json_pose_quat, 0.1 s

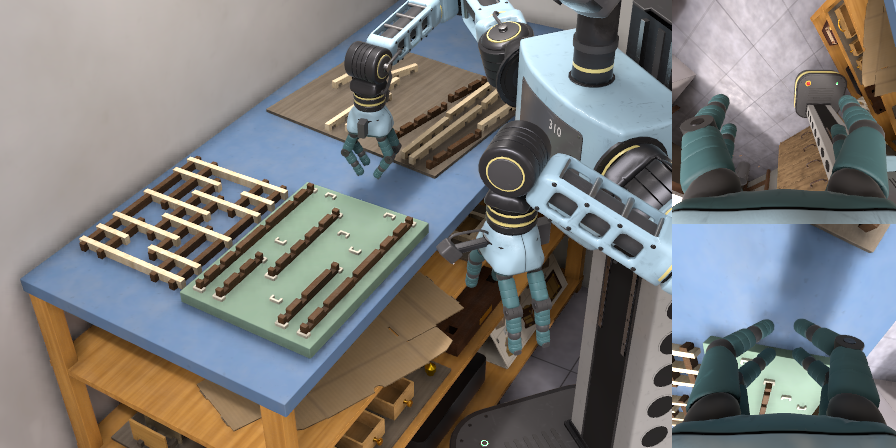R 296 -349 869, 1 1 -100, -79 61 0, 19, tips 18 -18 131, 19 18 131, -19 18 131, -19 -18 131. L 341 329 1086, 0 0 -100, 0 -100 0, 112, tips 19 65 131, 19 -65 131, -19 -65 131, -19 65 131. Base. Camera 770 1152 1911, -20 -77 -60, -95 29 -6
{"right": {"position": [0.296, -0.349, 0.869], "rotation": [0.007, -0.441, 0.898, 0.001], "gripper": 0.019, "thumb": [0.018, -0.018, 0.131], "index": [0.019, 0.018, 0.131], "middle": [-0.019, 0.018, 0.131], "ring": [-0.019, -0.018, 0.131]}, "left": {"position": [0.341, 0.329, 1.086], "rotation": [0.000, 1.000, 0.000, -0.002], "gripper": 0.112, "thumb": [0.019, 0.065, 0.131], "index": [0.019, -0.065, 0.131], "middle": [-0.019, -0.065, 0.131], "ring": [-0.019, 0.065, 0.131]}, "base": [0.000, 0.000, 0.000]}

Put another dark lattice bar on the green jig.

{"right": {"position": [0.259, -0.406, 0.869], "rotation": [0.002, -0.467, 0.884, -0.002], "gripper": 0.020, "thumb": [0.018, -0.017, 0.131], "index": [0.019, 0.017, 0.131], "middle": [-0.019, 0.017, 0.131]}, "left": {"rotation": [0.000, 1.000, 0.000, -0.001]}}
